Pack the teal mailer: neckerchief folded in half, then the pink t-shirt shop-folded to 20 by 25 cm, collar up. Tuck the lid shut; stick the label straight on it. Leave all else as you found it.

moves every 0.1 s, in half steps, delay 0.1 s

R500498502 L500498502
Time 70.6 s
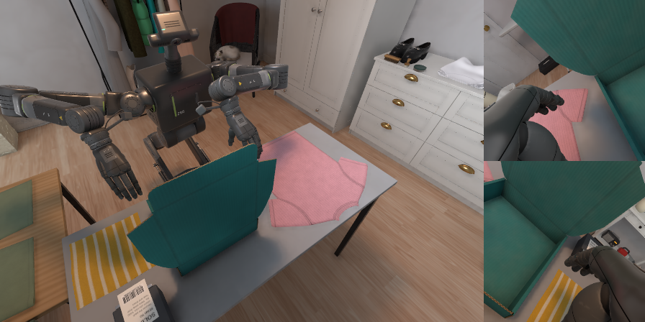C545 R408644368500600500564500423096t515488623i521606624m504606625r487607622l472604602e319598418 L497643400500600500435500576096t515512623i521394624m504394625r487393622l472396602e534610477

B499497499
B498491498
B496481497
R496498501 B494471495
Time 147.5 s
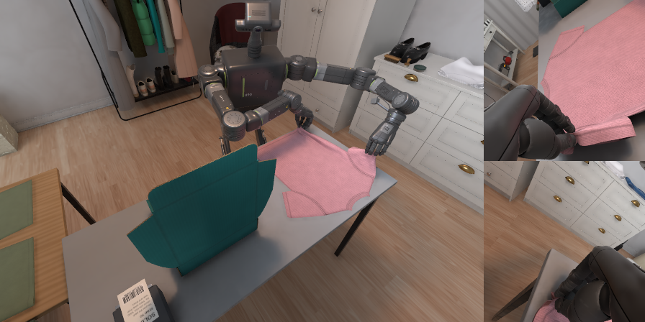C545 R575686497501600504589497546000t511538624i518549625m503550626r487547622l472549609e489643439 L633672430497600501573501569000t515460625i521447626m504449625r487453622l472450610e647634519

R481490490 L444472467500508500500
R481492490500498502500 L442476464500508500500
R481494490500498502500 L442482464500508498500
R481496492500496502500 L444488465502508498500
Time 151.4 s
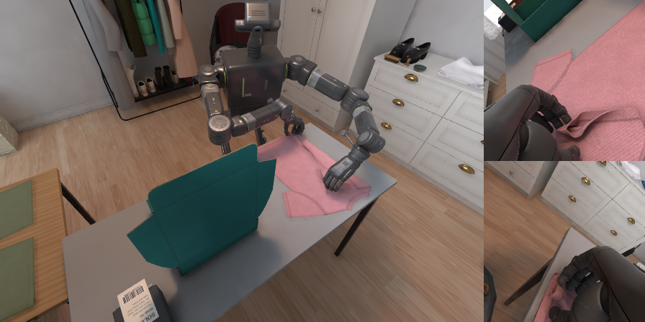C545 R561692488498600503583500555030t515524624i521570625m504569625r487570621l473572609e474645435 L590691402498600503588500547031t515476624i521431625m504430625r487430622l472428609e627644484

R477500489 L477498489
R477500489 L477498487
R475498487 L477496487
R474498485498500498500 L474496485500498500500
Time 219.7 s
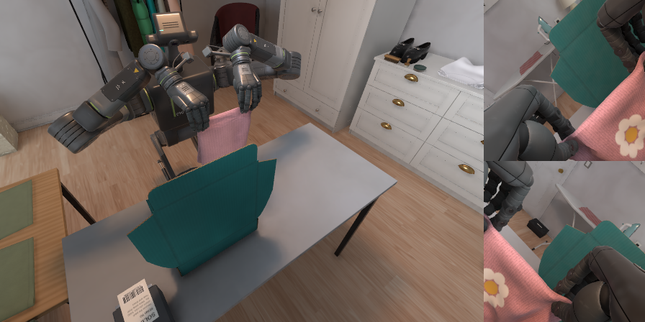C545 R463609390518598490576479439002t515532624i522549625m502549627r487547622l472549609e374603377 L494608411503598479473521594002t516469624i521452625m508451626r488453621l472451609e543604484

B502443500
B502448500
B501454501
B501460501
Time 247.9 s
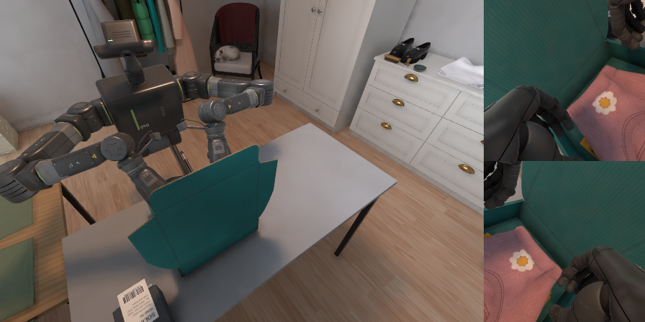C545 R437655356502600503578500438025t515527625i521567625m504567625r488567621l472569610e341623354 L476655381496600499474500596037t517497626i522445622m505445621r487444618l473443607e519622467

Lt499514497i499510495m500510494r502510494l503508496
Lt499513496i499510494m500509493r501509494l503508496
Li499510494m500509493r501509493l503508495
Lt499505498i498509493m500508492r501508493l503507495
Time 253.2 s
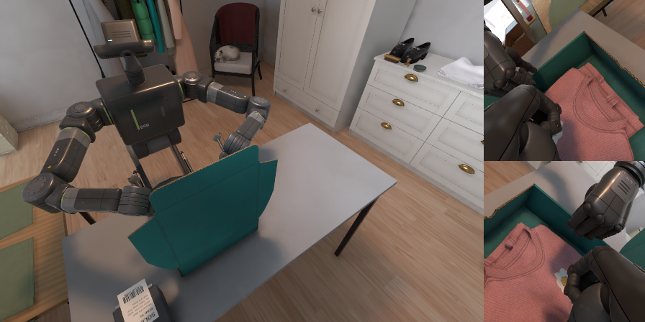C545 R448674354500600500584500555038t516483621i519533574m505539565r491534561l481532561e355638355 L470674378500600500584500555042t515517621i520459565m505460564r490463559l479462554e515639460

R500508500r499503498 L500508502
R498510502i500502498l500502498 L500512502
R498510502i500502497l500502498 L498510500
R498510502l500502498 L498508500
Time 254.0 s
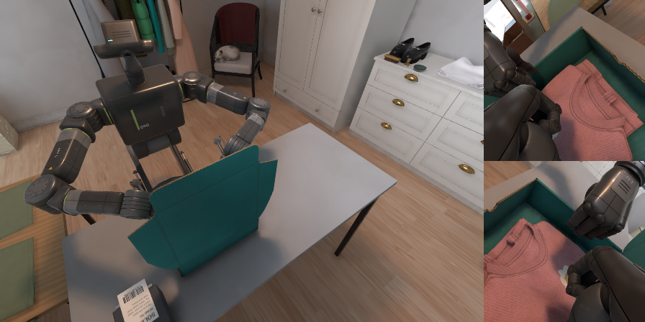C545 R448679353500600500584500555041t516483621i520538568m505540564r490537559l479537556e355641355 L470679378500600500584500555043t515517621i520458564m505460564r490463559l479462554e516640461

R498510502i500502498 L500510502
R498510502i500502498 L500510502
R500512502i500502498 L500510502
R500510502i500502498 L500510502
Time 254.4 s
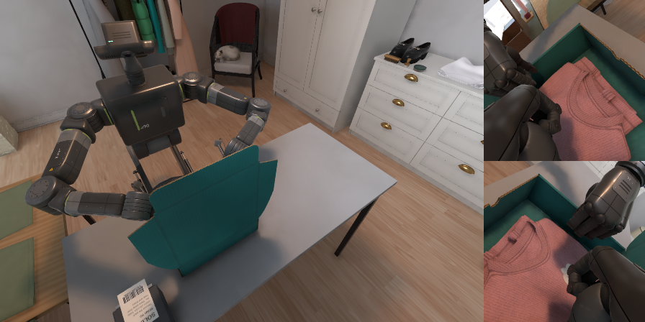C545 R448681353500600500584500555042t516483621i520540565m505540564r490537559l479538555e355642355 L470681378500600500584500555043t515517621i520458564m505460564r490463559l479462554e515641461

R500510502 L500512502
R498510502 L500510502498500498500
R498510502 L498510502
R498510502 L498510502
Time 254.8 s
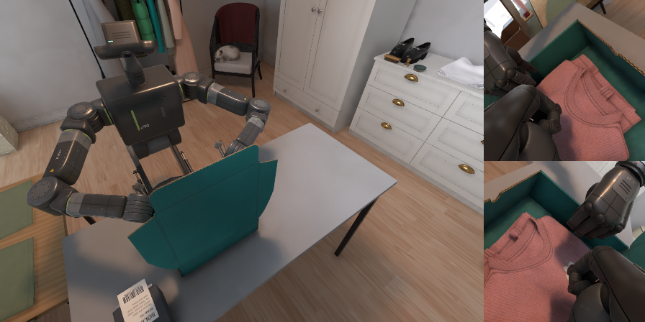C545 R448684354500600500584501555043t516483621i520542564m505540564r490537559l479538555e355643355 L470684378500600500584500555043t515517621i520458564m505460564r490463559l479462554e515643461

R500510502 L498510502
R500510500 L500510500
R500510502 L500510500
R500510502 L500510502
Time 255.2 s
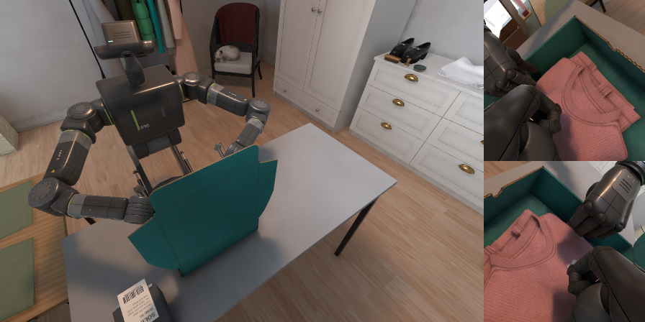C545 R448686353500600500584501555043t516483621i520542564m505540564r490537559l479538555e355645355 L470686377501600500584500555043t515517621i520458564m505460564r490463559l479462554e515644461

R500510502 L498510502
R498510502 L500510502
R498510502 L500510502
R498510502 L500510502
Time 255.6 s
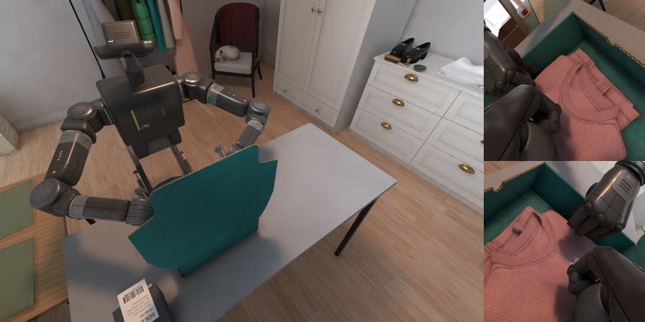C545 R448689354500600500584500555043t516483621i520542564m505540564r490537559l479538555e354646356 L470689377501600500584500555043t515517621i520458564m505460564r490463559l479462554e515645462

R500510500e500500502 L500510502
R500512502 L500510502
R500510502 L498510502
R498512502 L498510502
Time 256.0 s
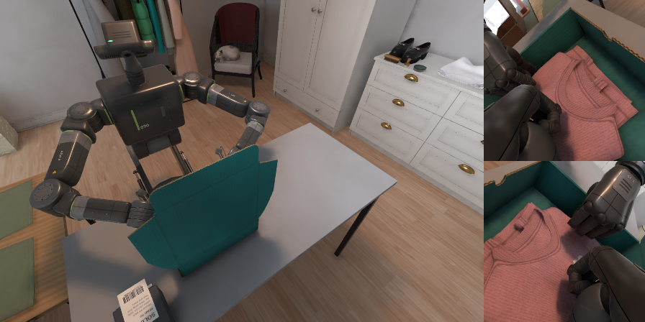C545 R448691353500600500584500555043t516483621i520542564m505540564r490537559l479538555e354646356 L470691378501600500584500555043t515517621i520458564m505460564r490463559l479462554e515646462

R498510500 L498510500
R500508502 L500508500
R500504502
hold
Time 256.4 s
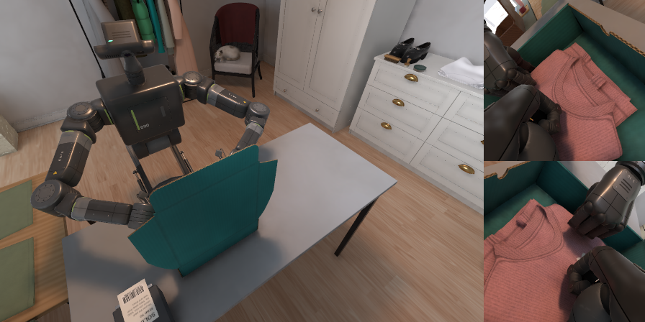C545 R448694353500600500584500555043t516483621i520542564m505540564r490537559l479538555e354647356 L470693377501600500584500555043t515517621i520458564m505460564r490463559l479462554e514647462

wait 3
R499496504500500498500 L498498502
R501496506 L496498501
R501496510 L494498503
R501498510 L492498503
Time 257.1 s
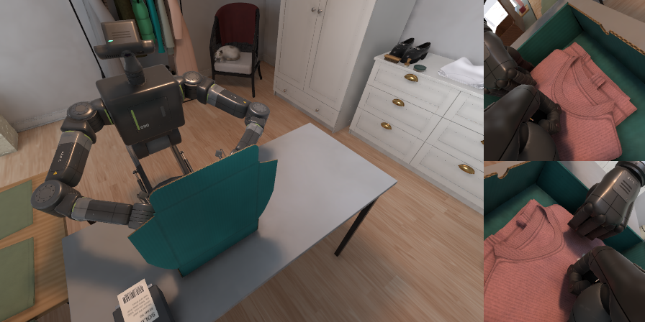C545 R448693354501600500584500555043t516483621i520542564m505540564r490537559l479538555e354648356 L470693377501600500584500555043t515517621i520458564m505460564r490463559l479462554e514647462

R500498512 L492498503
R500498514 L492498501
R500498514 L492498503
R500498514 L494498503500500502500
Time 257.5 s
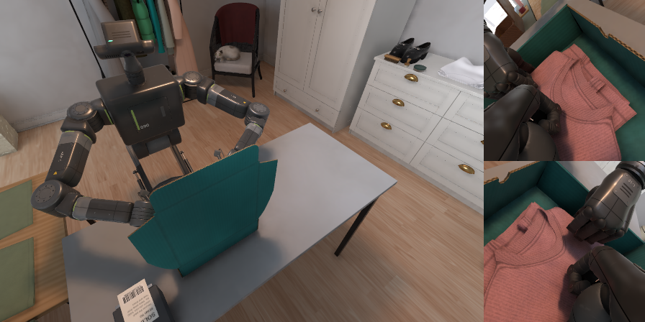C545 R448693356501600500584500555043t516483621i520542564m505540564r490537559l479538555e354648356 L468693378501600500584500555043t515517621i520458564m505460564r490463559l479462554e514647462

R500498514 L494498503
R498498516 L494498503
R496498514 L492498503
R496496514 L491498505
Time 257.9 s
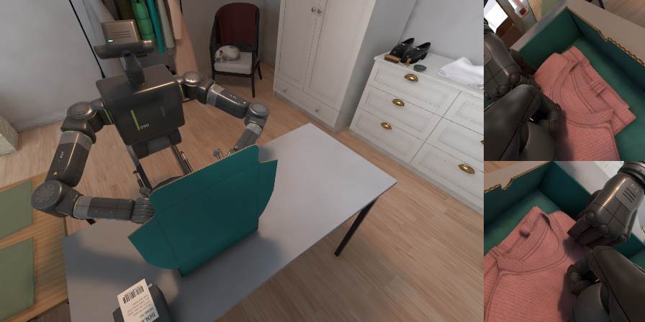C545 R448694359501600500584500555043t516483621i520542564m505540564r490537559l479538555e353648356 L467693378500600500584500555043t515517621i520458564m505460564r490463559l479462554e514648462

R496496514 L493498505
R496498514 L493498505
R496498514 L493498505
R496498514 L493498505
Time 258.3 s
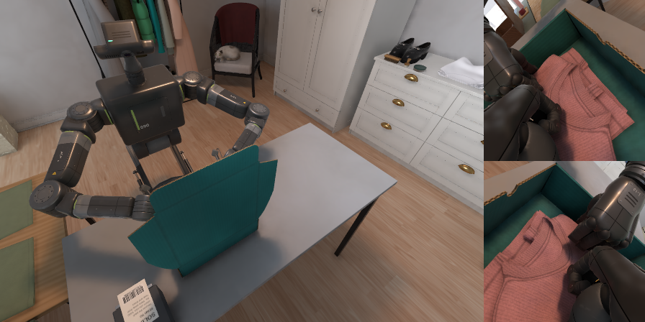C545 R448693361500600500584500555043t516483621i520542564m505540564r490537559l479538555e352648356 L466693379500600500584500555043t515517621i520458564m505460564r490463559l479462554e514648462

R496498514 L493498505
R494498513 L493498505
R494498513 L493498505
R494498513 L495498505
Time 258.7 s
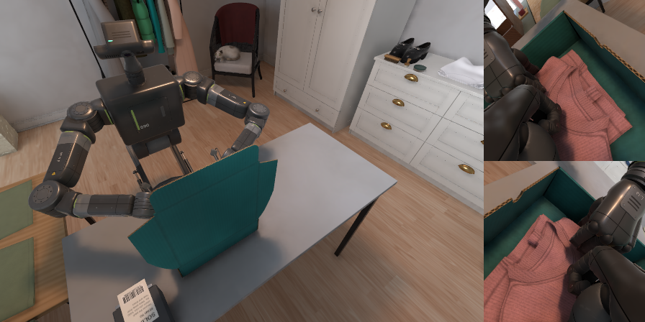C545 R447693364501600500584500555043t516483621i520542564m505540564r490537559l479538555e351648356 L464693379500600500584500555043t515517621i520458564m505460564r490463559l479462554e514648462

R494498513 L495498505
R494496513 L493498505
R495498511 L493498507
R494498513 L493498507
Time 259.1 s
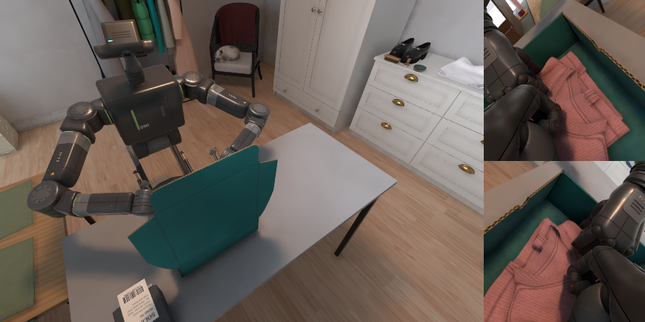C545 R446693366501600500584500555043t515483621i520542564m505540564r490537559l479538555e350649356 L463693380500600500584501555043t515517621i520458564m505460564r490463559l479462554e514648462

R494498513 L495498507
R494498513e494494499 L495498505e502492498
R494498513 L495498507
R494496513 L493498507
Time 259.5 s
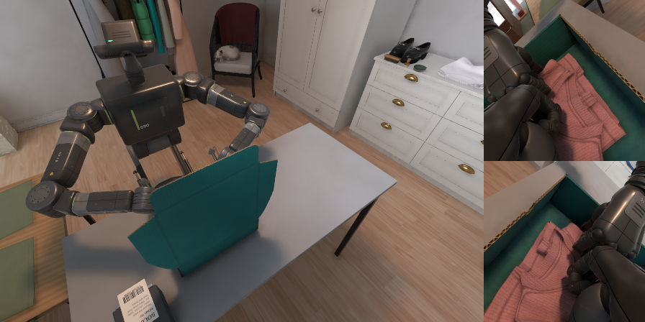C545 R445694368501600500584500555043t515483621i520542564m505540564r490537559l479538555e349648356 L462694381500600500584500555043t515517621i520458564m505460564r490463559l479462554e515647463

R492498513 L493498507
R493498511 L495498505
R495498507 L495498505
R497498506
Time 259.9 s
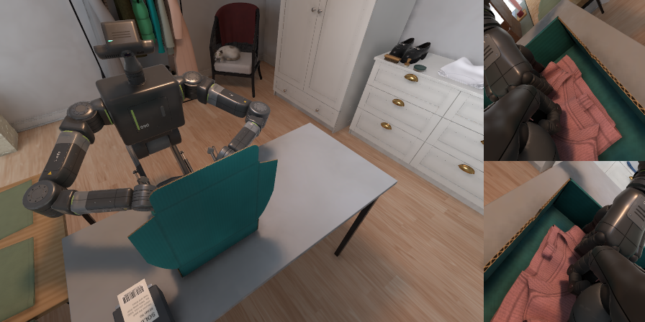C545 R444693370501600500584500555043t515483621i520542564m505540564r490537559l479538555e348648356 L461694382500600500584500555043t515517621i520458564m505460564r490463559l479462554e515647463

hold
hold
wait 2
R496492501
R492488501
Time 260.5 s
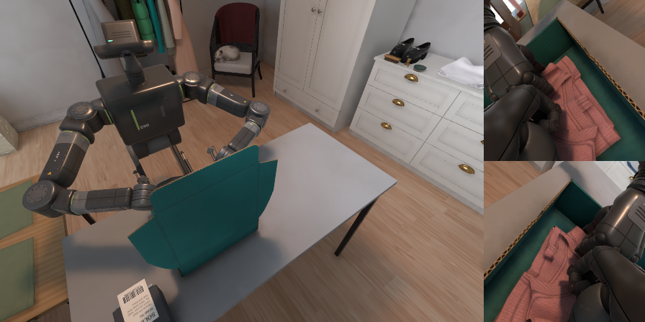C545 R444693371500600500584500555043t515483621i520542564m505540564r490537559l479538555e347648356 L461694382500600500584500555043t515517621i520458564m505460564r490463559l479462554e515647464

R486486500
R482490502
R477494505
R473498509
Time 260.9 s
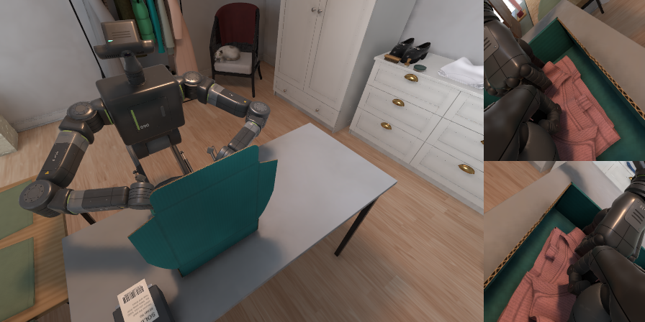C545 R441691371501600500584500555043t515483621i520542564m505540564r490537559l479538555e344647356 L461694382500600500584500555043t515517621i520458564m505460564r490463559l479462554e515647464

R474498511
R476498515
R480500516
R482504516
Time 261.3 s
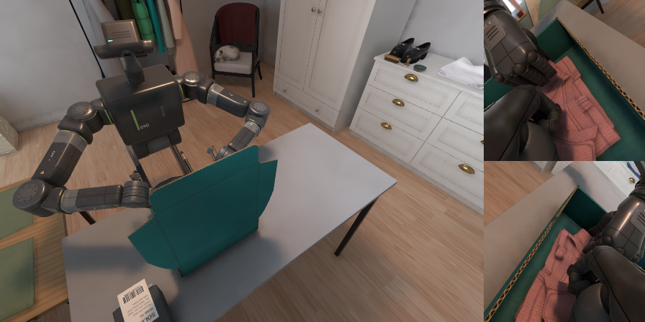C545 R436691373501600500584500555043t515483621i520542564m505540564r490537559l479538555e339647357 L461694382500600500584500555043t515517621i520458564m505460564r490463559l479462554e515647463

R486506514
R488506513
R493502509
hold
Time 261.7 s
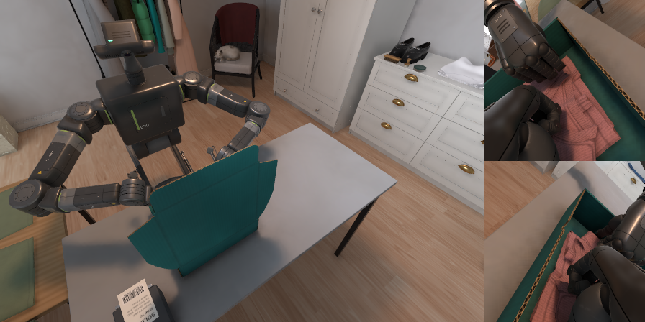C545 R433693375501600500584500555043t515483621i520542564m505540564r490537559l479538555e337648357 L461694382500600500584500555043t515517621i520458564m505460564r490463559l479462554e515647463

R500498502
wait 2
R500500502
R500502502
R500504502500500502500
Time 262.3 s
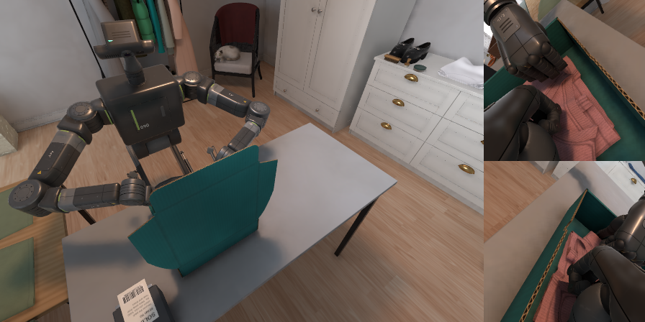C545 R433693375501600500584500555043t515483621i520542564m505540564r490537559l479538555e337648357 L461694382500600500584500555043t515517621i520458564m505460564r490463559l479462554e515647463

R500504502
R500506500
R500506500
R500506502
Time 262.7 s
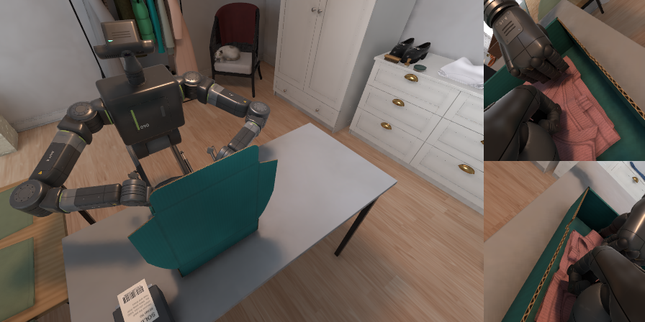C545 R433695375500600500584500555043t515483621i520542564m505540564r490537559l479538555e338649357 L461694382500600500584500555043t515517621i520458564m505460564r490463559l479462554e515647463

R500504502
R500504502
R500496502t503501500
R498496502t503503501
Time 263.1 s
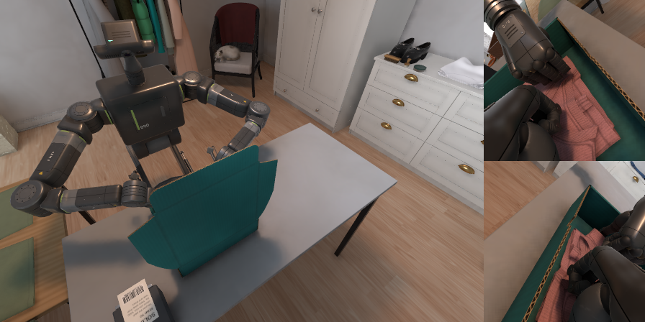C545 R433695375499600500584501555044t515482621i520542564m505540564r490537559l479538555e338649357 L461694382500600500584500555043t515517621i520458564m505460564r490463559l479462554e515647463

Rt503503501
Rt500506502
Rt503509503
Rt504510504
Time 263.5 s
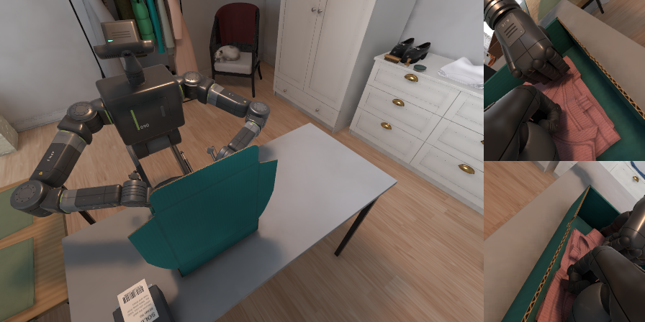C545 R433695375499600500584501555041t517485622i520542564m505540564r490537559l479538555e338649357 L461694382500600500584500555043t515517621i520458564m505460564r490463559l479462554e515647463

R502498502t504507503
R503498504502500498500t503503501
R505498507t500499499
R507498507t497496497
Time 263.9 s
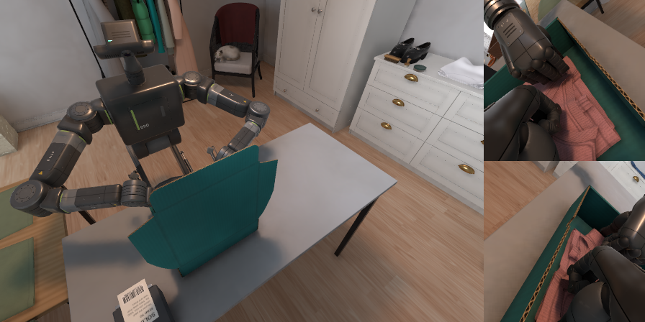C545 R433695375500600500584500555038t520487623i520542564m505540564r490537559l479538555e338649357 L461694382500600500584500555043t515517621i520458564m505460564r490463559l479462554e515647463

R509498507t499497498
R509498507t499500500
R509498507t504501501
R507498507t505500501
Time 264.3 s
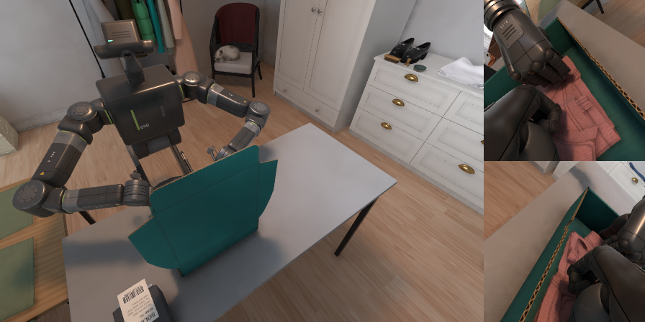C545 R435695376500600501584500555041t518485621i520542564m505540564r490537559l479538555e340649357 L461694382500600500584500555043t515517621i520458564m505460564r490463559l479462554e515647463

R507498507t503499500
R507498507t498499500
R509498507t495499499
R509498507t496501499
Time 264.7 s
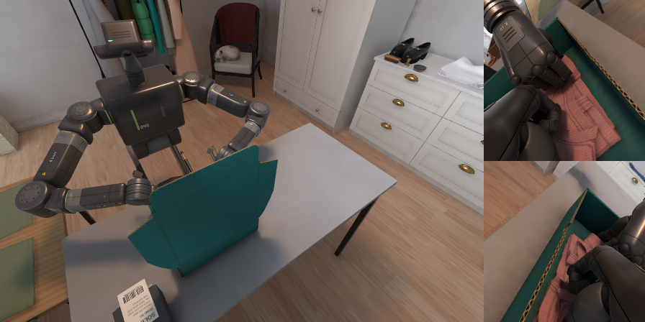C545 R437695377500600501584500555043t521483621i520542564m505540564r490537559l479538555e341649357 L461694382500600500584500555043t515517621i520458564m505460564r490463559l479462554e515647463

R507498505t497501499
R505498505t504501501
R505498505t507501501
Rt507500501
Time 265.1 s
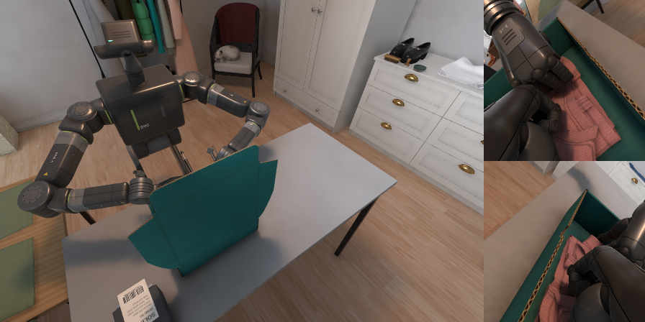C545 R438695378500600501584500555043t519483621i520542564m505540564r490537559l479538555e343650357 L461694382500600500584500555043t515517621i520458564m505460564r490463559l479462554e515647463

Rt501499500
Rt496499499
Rt494499499
Rt497499499
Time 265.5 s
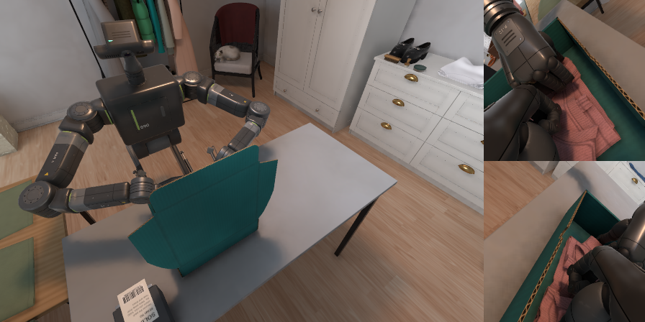C545 R439695378500600501584500555044t521482621i520542564m505540564r490537559l479538555e343650357 L461694382500600500584500555043t515517621i520458564m505460564r490463559l479462554e515647463

R498492500t504501501 L500492502
R494482499t507501501 L502484502
R492472497t507500500 L503476504
R492466497 L505470505
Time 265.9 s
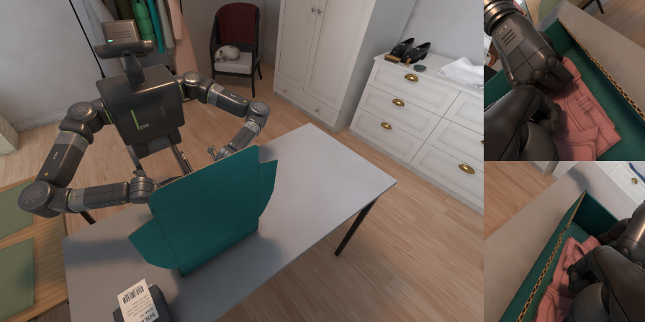C545 R438693378500600501584500555043t524483621i520542564m505540564r490537559l479538555e342649357 L461692382500600500584500555043t515517621i520458564m505460564r490463559l479462554e515646464

R493462495 L508464503
R495456489498500500500 L510460501500498498500
R498452484498502500500 L510456499
R501448478500504500500 L512452498500496500500
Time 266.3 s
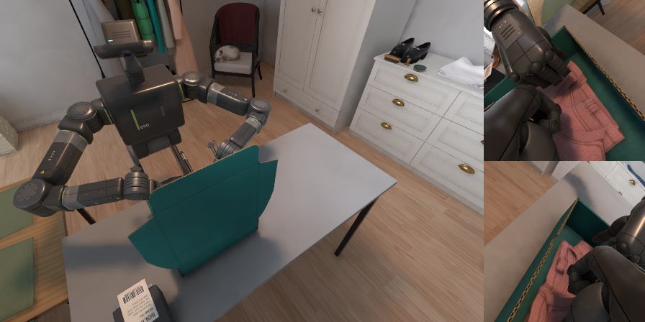C545 R437685376501600500584500555044t527482621i520542564m505540564r490537559l479538555e342645356 L463685383500600500583500556043t515517621i520458564m505460564r490463559l479462554e516643464

R503448474 L515450496
R506448470500504500500e509470493 L517450496500496500500
R504450468500506500500 L519450496500494500500
R500450466500508500500 L521452497500492500500e504470501
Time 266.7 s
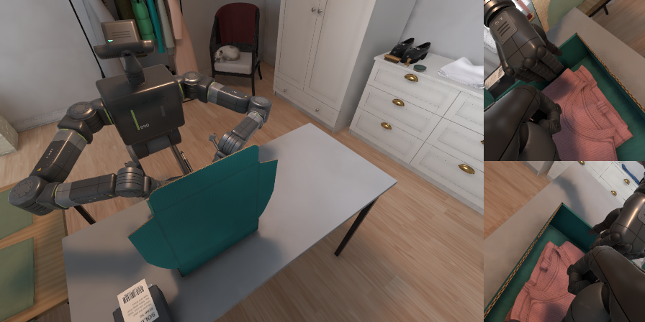C545 R438675371501600500585500552044t527482621i520542564m505540564r490537559l479538555e343640355 L466676382500600500582500558043t515517621i520458564m505460564r490463559l479462554e517639464

R498452466500510500500 L524454499500490500500
R499456464498510500500 L524456499500490500500
R498460466500510500500 L526460499500490500500
R499462464500508500500 L526462499500492500500
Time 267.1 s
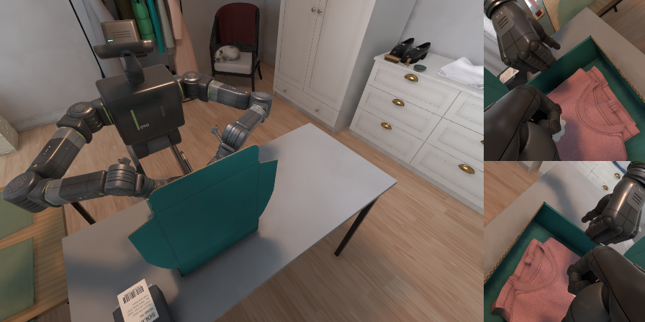C545 R438667363501600500589500547044t527482621i520542564m505540564r490537559l479538555e343636354 L471667381500600500578500563043t515517621i520458564m505460564r490463559l479462554e518634465

R496468465500508500500 L526466499500492500500
R496472469500506500500 L524470501500492500500
R495476473500506500500 L522474501
R497480477500506500500 L518478500500496500500
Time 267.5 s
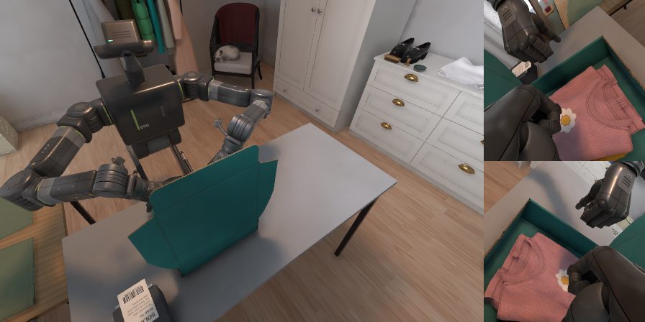C545 R437661356501600501591499542044t527482621i520542564m505540564r490537559l479538555e343633354 L476661381500600500574500567043t515517621i520458564m505460564r490463559l479462554e519631466

R498486486 L512486502500496500500
R499492494
L500496502
hold
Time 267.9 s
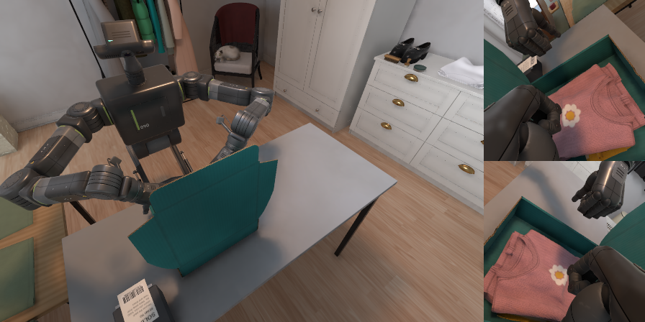C545 R437658353500600501592499540044t527482621i520542564m505540564r490537559l479538555e343632354 L479659381500600500573500569043t515517621i520458564m505460564r490463559l479462554e519630467

hold
R499502506498498500500t491517504i500496515m500500522r500498520l502495512
R501506510498496500500t488517504i501508546m499533557r498525555l501503539
R502510516500494500500t490509502i501543559m499559557r496558560l496536553
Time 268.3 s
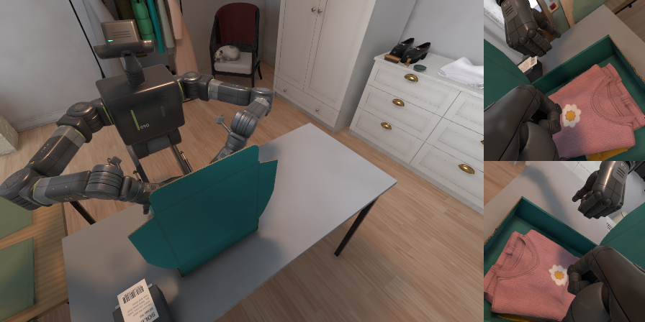C545 R437659354501600500591500541033t522490623i520538572m505538576r491534570l480534562e343633354 L479658380500600500573500569043t515517621i520458564m505460564r490463559l479462554e519630466

R502512518502494498500t496495499i502568542m499564536r497564541l490566535
R501516520500492498500t499491499i500554516r499545510l490560510
R499518520500492498500m500516500r501521498l498532495
R501520522500490498500i499508498r501511498l501511496
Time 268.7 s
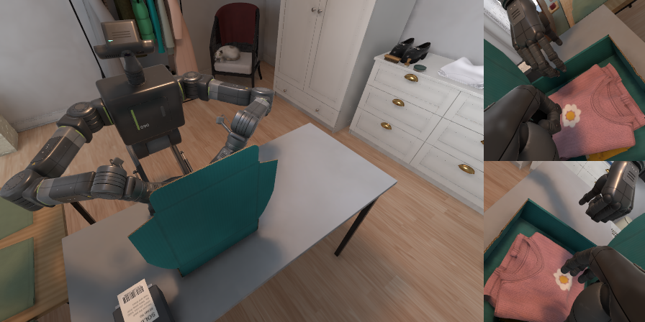C545 R438662357501600500589499545096t515489623i522601625m504603626r487599623l471596606e343635354 L479658380500600500573500569043t515517621i520458564m505460564r490463559l479462554e519630466

R501522522500490498500r500506499l501506497
R501524520500490498500
R500526518500492498500m500501500
R500528518502494498500
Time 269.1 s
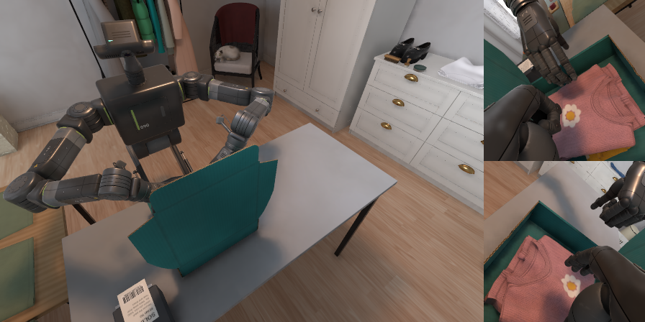C545 R438667361503600501586497551096t515488623i521606624m504606626r487607622l472604603e343638355 L479658380500600500573500569043t515517621i520458564m505460564r490463559l479462554e519630466

R500528516
R500528514500498498500e496510501
R498528514 L500498502
R498528512500498500500
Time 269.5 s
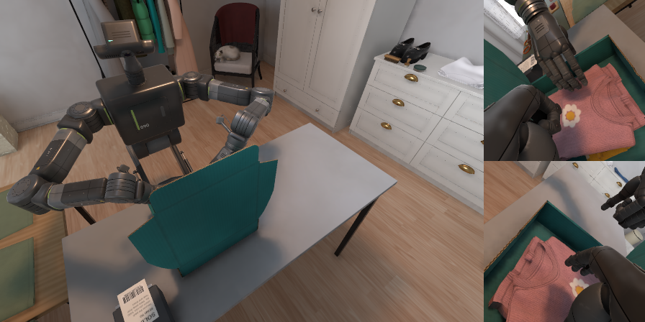C545 R438673364503600502585496553096t515488623i521606624m504606626r487607622l472604602e342641355 L479659380500600500573500569043t515517621i520458564m505460564r490463559l479462554e519630466

R501526510500498500500
R501524508
R499520508500498498500
R499516506
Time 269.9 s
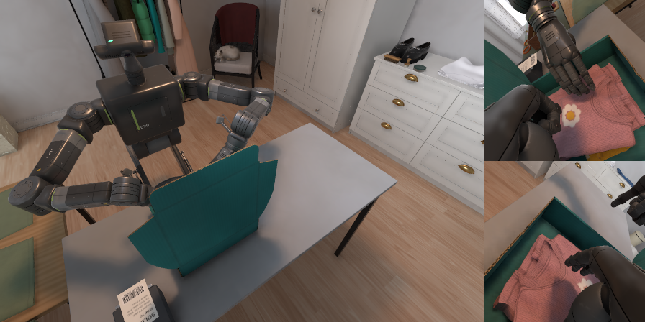C545 R439678365504600502584496554096t515488623i521606624m504606626r487607622l472604602e342643355 L479659380500600500573500569043t515517621i520458564m505460564r490463559l479462554e519630466

R499514504
R499508504
hold
hold
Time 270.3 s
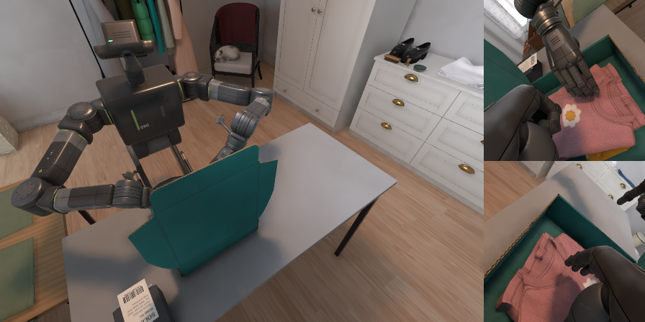C545 R439681366504600502584495554096t515488623i521606624m504606626r487607622l472604602e342645356 L479659380500600500573500569043t515517621i520458564m505460564r490463559l479462554e519630466

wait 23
R500502500
R500508500
R498512502502498500500
R498510502
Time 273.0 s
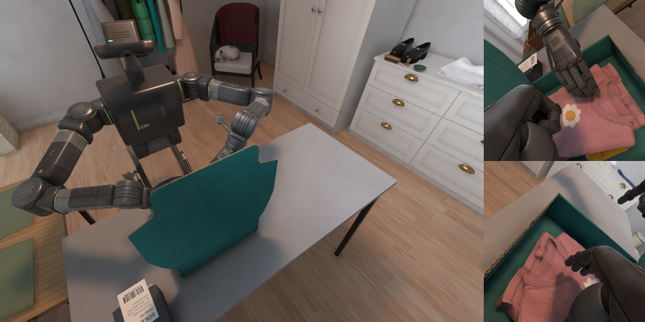C545 R439682366504600502584495554096t515488623i521606624m504606626r487607622l472604602e342645356 L479659380500600500573500569043t515517621i520458564m505460564r490463559l479462554e519630466

R498510502
R500510502
R498512502
R498510500
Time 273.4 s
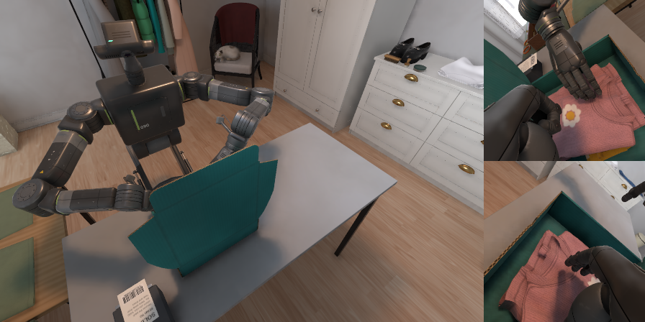C545 R439685366504600503583495555096t515488623i521606624m504606626r487607622l472604602e342647356 L479659380500600500573500569043t515517621i520458564m505460564r490463559l479462554e519630466

R498510500500500498500
R500510502
R500510502
R500510502
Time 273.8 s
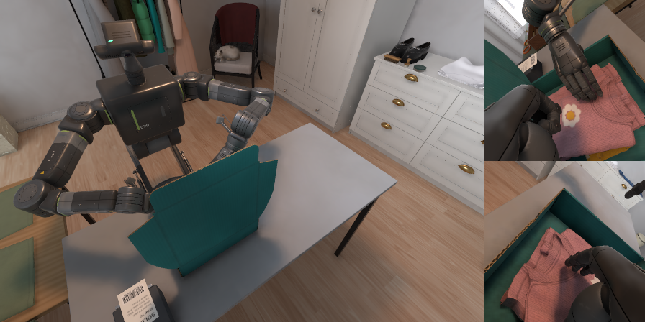C545 R438687366505600503583494555096t515488623i521606624m504606626r487607622l472604602e341648357 L479659380500600500573500569043t515517621i520458564m505460564r490463559l479462554e519630466

R498510502
R498510502
R498510502
R500510500
